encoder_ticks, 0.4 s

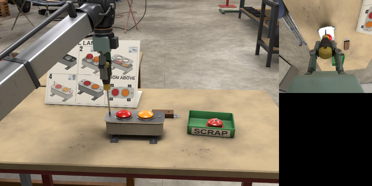R joints 26 109 230 230 0 -109 74, 832 -377 239, 0 -1 -100, 99 -17 0, 31. Torso joints 550. Camera -182 -587 604, 92 9 -39, 9 -100 -2
2340,3293,230,230,2043,803,2890,31,550

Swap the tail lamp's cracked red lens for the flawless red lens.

2340,3291,231,231,2045,804,3173,22,550
